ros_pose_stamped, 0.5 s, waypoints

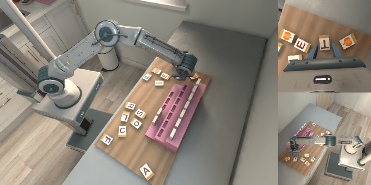R 658 293 39, -9 42 -90, 98 21 0, 47. Base. Camera 670 -281 718, -26 50 -83, 95 30 -11
pose: {position: {x: 0.6585, y: 0.2925, z: 0.0387}, orientation: {x: -0.613, y: -0.759, z: -0.137, w: 0.173}}
gripper: {position: 0.0468}
base: {forward: 0.0000, left: 0.0000, turn_left: 0.000}

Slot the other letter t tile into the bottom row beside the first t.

pose: {position: {x: 0.6584, y: 0.2925, z: 0.0286}, orientation: {x: -0.617, y: -0.756, z: -0.136, w: 0.170}}
